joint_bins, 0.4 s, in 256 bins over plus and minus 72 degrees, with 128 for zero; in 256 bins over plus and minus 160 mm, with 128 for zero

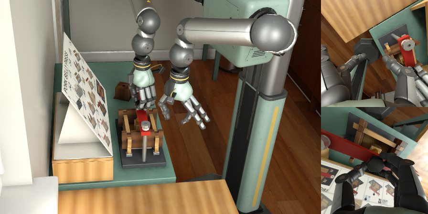R joints 107 4 -108 98 -71 14 81, 468 42 185, 1 0 -100, -23 97 0, 37, tips 0 -25 144, 23 20 145, 0 30 147, -23 15 144. L joints 125 45 -123 130 -70 14 -57, 416 219 223, 0 0 -100, 67 -74 0, 38, tips 0 29 145, 23 -102 129, 0 -27 146, -23 -103 129. Torso joints 766. Base. Camera 1032 1304 1078, -38 -74 -55, -91 42 6

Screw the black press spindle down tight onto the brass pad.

127 128 128 127 127 128 165 45 128 128 128 128 128 128 128 128 128 128 128 128 128 128 128 128 128 128 128 75 128 128 128 128 128 128 128 128 128 128 128 128 129 128 128 128
